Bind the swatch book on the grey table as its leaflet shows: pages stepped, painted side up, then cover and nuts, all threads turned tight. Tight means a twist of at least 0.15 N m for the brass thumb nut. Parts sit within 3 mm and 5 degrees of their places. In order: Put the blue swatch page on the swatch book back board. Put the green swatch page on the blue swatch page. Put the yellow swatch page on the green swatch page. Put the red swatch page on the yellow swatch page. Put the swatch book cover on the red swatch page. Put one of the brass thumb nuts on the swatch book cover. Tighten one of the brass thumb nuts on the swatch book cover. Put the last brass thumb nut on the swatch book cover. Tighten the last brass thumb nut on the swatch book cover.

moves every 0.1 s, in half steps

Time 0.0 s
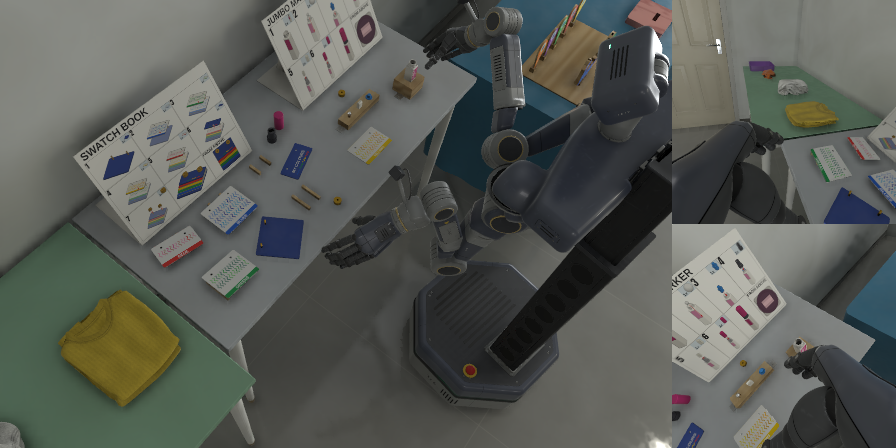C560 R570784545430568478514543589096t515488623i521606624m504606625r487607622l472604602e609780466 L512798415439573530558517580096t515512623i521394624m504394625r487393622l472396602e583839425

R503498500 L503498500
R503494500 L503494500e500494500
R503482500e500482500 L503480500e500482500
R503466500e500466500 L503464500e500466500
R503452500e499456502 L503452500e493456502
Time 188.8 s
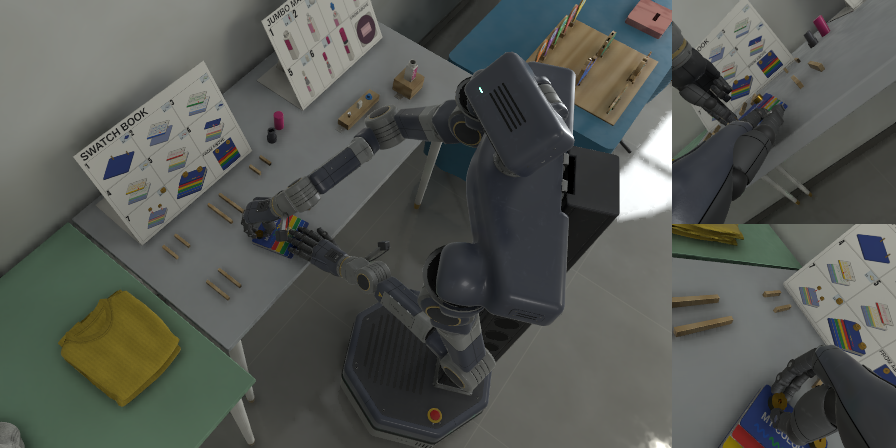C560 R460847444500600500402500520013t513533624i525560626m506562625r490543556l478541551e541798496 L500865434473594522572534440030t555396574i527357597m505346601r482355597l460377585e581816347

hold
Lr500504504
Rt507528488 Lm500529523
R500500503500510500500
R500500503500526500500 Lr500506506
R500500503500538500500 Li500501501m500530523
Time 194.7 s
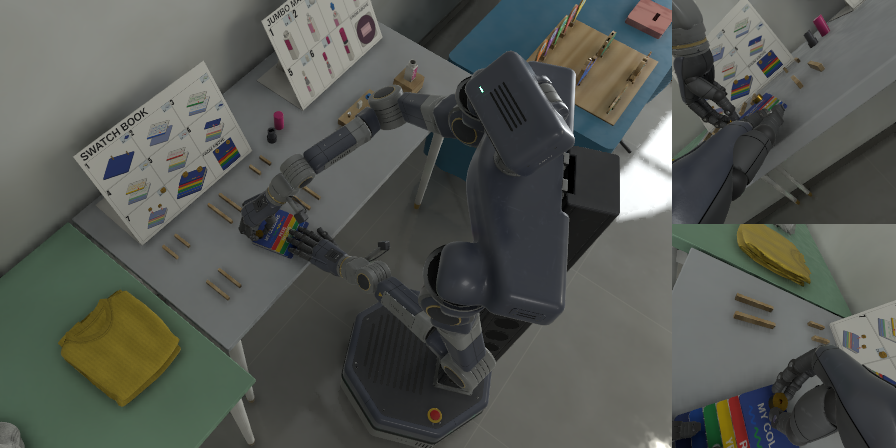C560 R460847444500600500406500467015t515532624i524561625m506563624r490542556l478542551e543791505 L500865434473594521572534440030t555396574i527356597m504346601r482355597l460377585e581816347

R499500502500560500500
R499500502500562500500
R499500502500562500500t506521493i497489496m500490496r500501499e485520459
R498500503500552500500t508524491i497488495m500488495
R499500504500528500500t509526489i497487495m499486494
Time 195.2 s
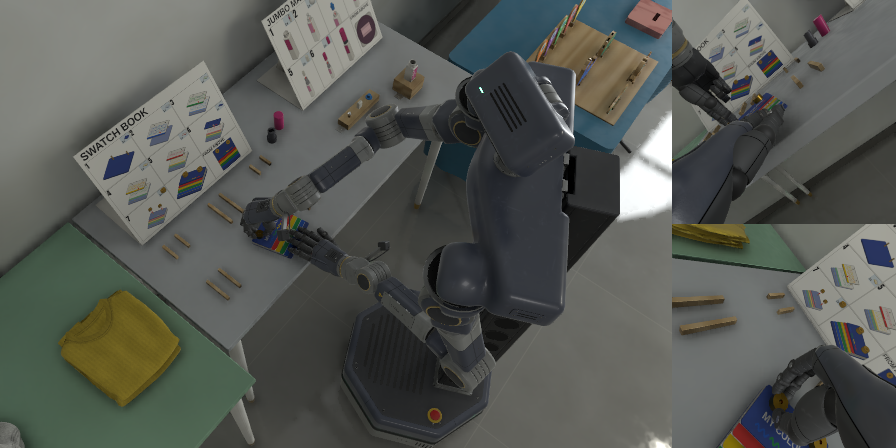C560 R460847443499600500402500520013t511533623i524560625m506563624r490543556l478542551e541798496 L500865434473594522572534440030t555396574i527356597m505346601r482355597l460377585e581816347

Rt510528488m499486494
Ri497487495
Lr500507506
Rt510530486i497484493m500485493
Rt511531486
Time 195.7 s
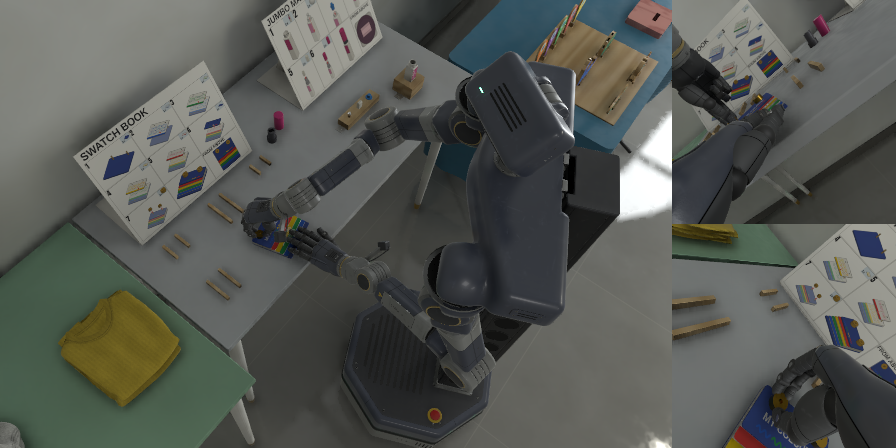C560 R460847444499600500403499524013t512534623i524560625m506562624r490543556l478542551e541798495 L500865434474594522572534440030t555396574i527356597m505346601r482355597l460377585e581816347

R499500502501508498500 Lm500530523
R499500502500522500500m499484493 Lr500506506
R499500502500534500500
R500500503500538500500
R500500503500534500500
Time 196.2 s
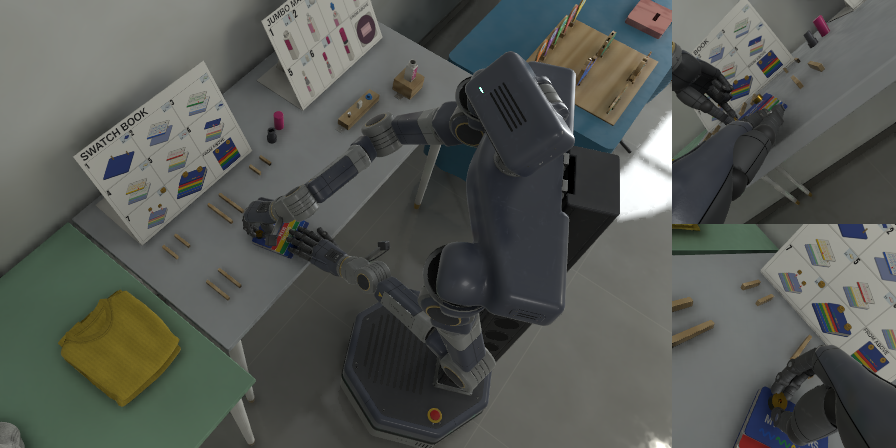C560 R460847444499600500410500544012t513534623i525560625m507562625r490543556l478542551e538799490 L500865434474594522572534440030t555396574i527356597m504346601r482355597l460377585e581816347

R500500503500520500500e487494488
Rt512530486
hold
Lr500505507
Rt508519494i497490497m499490496
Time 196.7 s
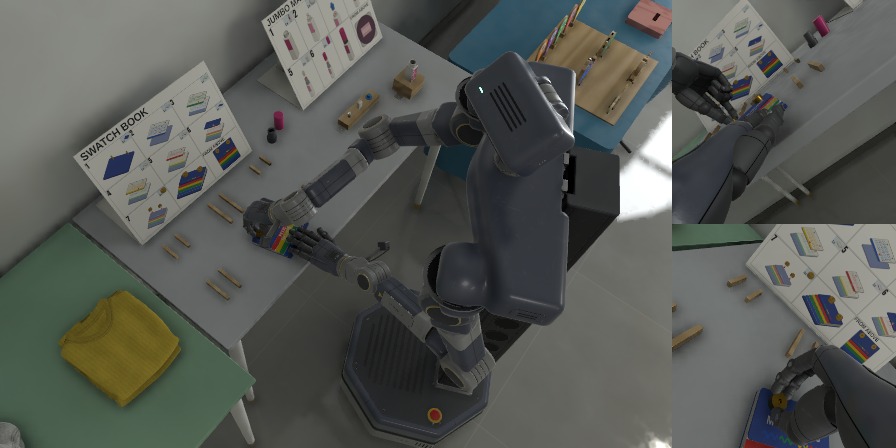C560 R460847444499600500415499552012t513534623i525560625m507562625r490543556l478542551e537798488 L500865434474594522572534439030t555396574i527356597m504346601r482355597l460377585e581816347

Rt500503499i499498499m500498499 Lr501507508
Rt499499500i500501500m500501500
Rt499498500i500502500m500503500 Lr501508508
Rt500497500i500503500m500504500 Lr500507507
Rt500494500i500505500m500506500r500499501l500499501 Lr500506506
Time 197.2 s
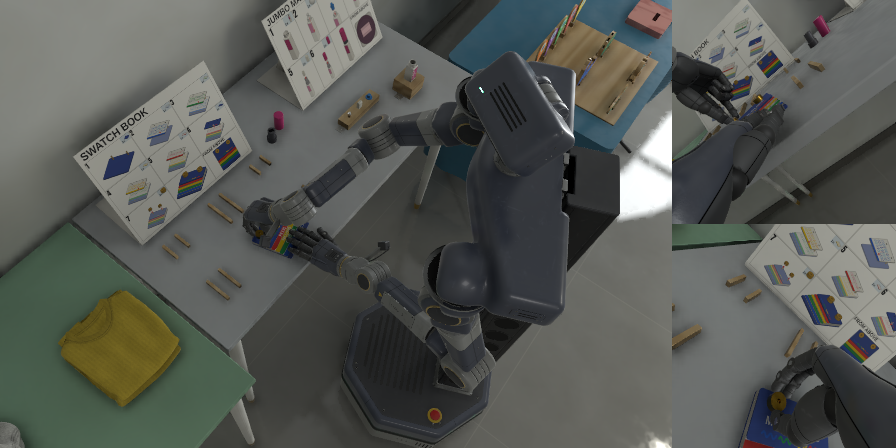C560 R460847444499600500415499552019t512530624i526563625m507565625r490543556l478542551e537798488 L500865434473594522572534440030t555396574i527356597m504346602r482355598l460377585e581816347

Rt502494500i499506500m500503500r500499502l500499504
Rt502496500i498504500m499501500r500498506l500499503
Rr500499504l501499506
Rr500497504
Rt501500501r500498503l501499504
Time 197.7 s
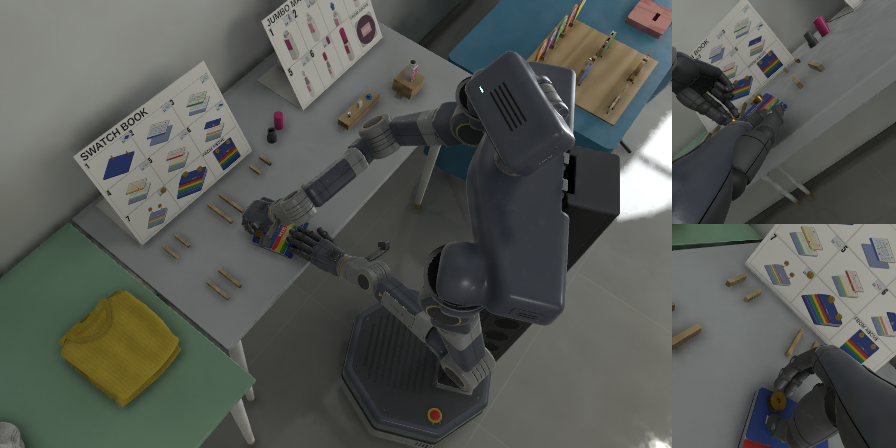C560 R460847444499600500415499552028t514525624i524568625m506568625r490540561l479540557e537798488 L500865434473594522572534440030t555396574i527356597m504346601r482355598l460377585e581816347

Rr500499503
Lr501506506
hold
Rr500501501
R500502500500486500500r500501501
R500502500500450500500r500501501
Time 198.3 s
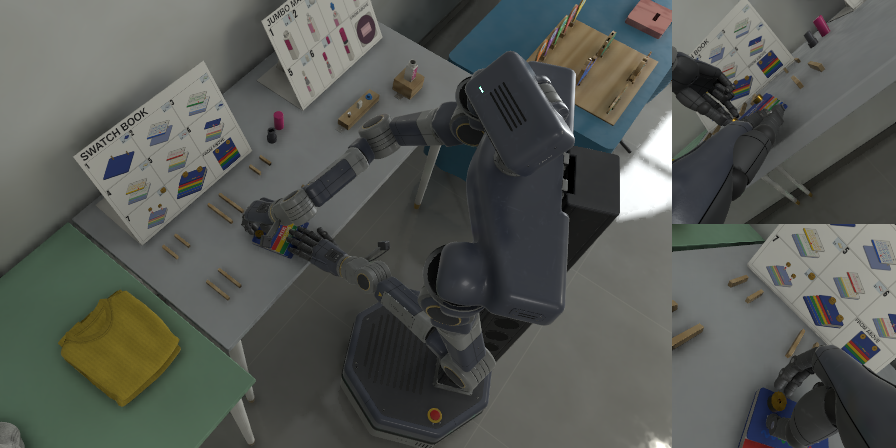C560 R460847444499600500413499548028t515525625i524568625m506568625r490540565l479539559e537798489 L500865434473594522572534440030t555396574i527356597m504346601r482355597l460377585e581816347

R500500500500420500500r500500501e532492561
R502500501500410500500
R500500503500422500500
R499498502500458500500
hold
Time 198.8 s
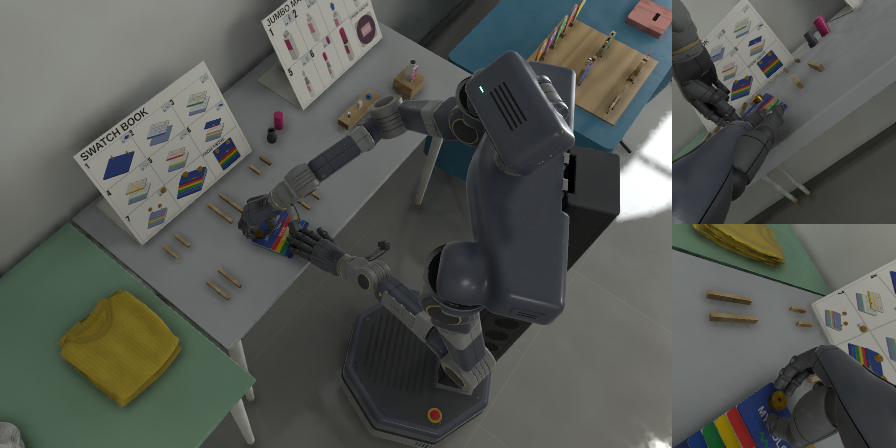C560 R460847444500600501401500486028t515525625i524568625m506568625r490540566l479539559e543795502 L500865434473594522572534440030t555396574i527356597m504346601r482355597l460377585e581816347

hold
hold
Rt500506500i500495500m500496500
hold
Rt500506500i500495500m500495500
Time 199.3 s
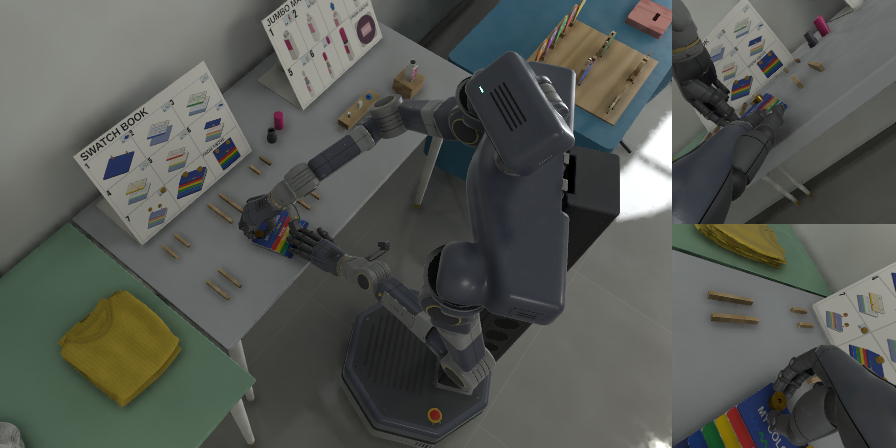C560 R460847444500600500401500486020t515530625i524565625m506565625r490540566l479539559e543794502 L500865434473594522572534440030t555396574i527356597m504346601r482355597l460377585e581816347

Rt500505500i500495500m500495500
R500502500500498500500t500504500i499500500m500495500
Rt500503499i499498500m500499500
Rt501510496i499496498m500497498r500501498l500500499
Rt501512496i499493498m500496497r500500497l500500497
Rm500495497l501500497
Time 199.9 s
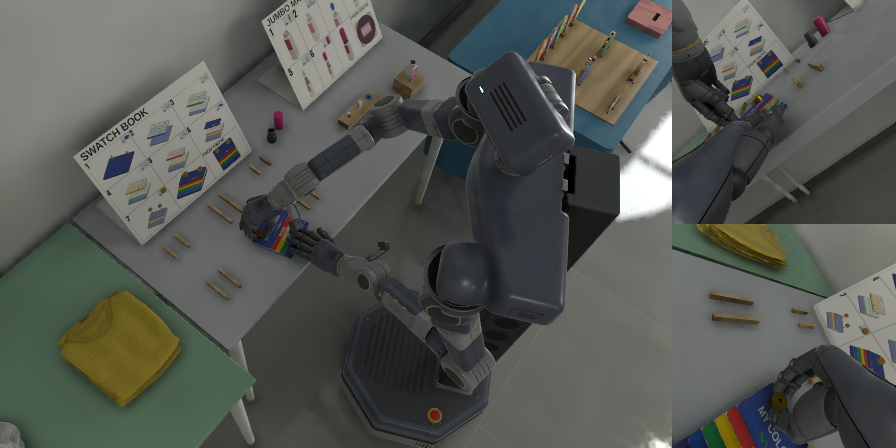C560 R460847444500600500401500485015t515533624i524563625m506563625r490540564l479539558e543794502 L500865434473594522572534440030t555396574i527356597m504346601r482355597l460377585e581816347

Rt501512497i499493498m500494498r500500497
Rr500500497l501501498
R500500500l500500498
Rt501513496m499494498r500500497l500500498
Rt502519493i498490497m499491496l500500498
Rt503528488i498486495m499487494r500501498l500501498 Lr500505506
Rt504528488i498485495m500486494r499501498l500501498
